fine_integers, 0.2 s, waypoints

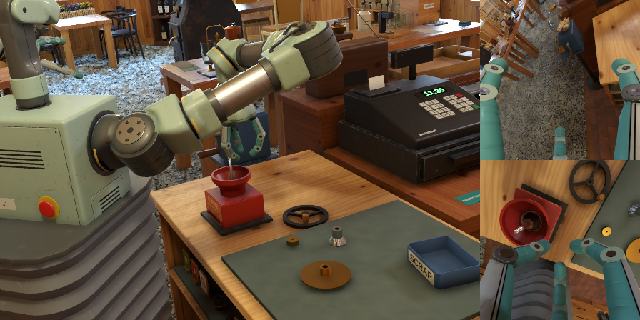R 387 -277 1096, 9 -3 -100, -78 -62 -5, 32, tips 0 -24 147, 21 12 147, -21 12 147. L 419 238 1301, 82 -29 -50, -39 -91 -11, 142, tips 0 82 147, 71 -41 147, -71 -41 147. Base. Camera -832 -773 1590, 86 36 -36, 35 -93 -10
38743,-27730,109618,-28163,13568,-1492,3178,0,-2365,14664,2072,1196,14655,-2095,1190,14666,41943,23807,130145,25627,-6099,15147,14210,0,8201,14657,7109,-4105,14652,-7109,-4104,14653,0,0,0

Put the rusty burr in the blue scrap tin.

42694,-22732,109493,-28271,13621,-225,3196,0,-2344,14652,2086,1157,14661,-2102,1201,14661,41938,23868,130155,25619,-6107,15138,14210,0,8202,14656,7110,-4106,14652,-7110,-4105,14652,-17,-8,-3
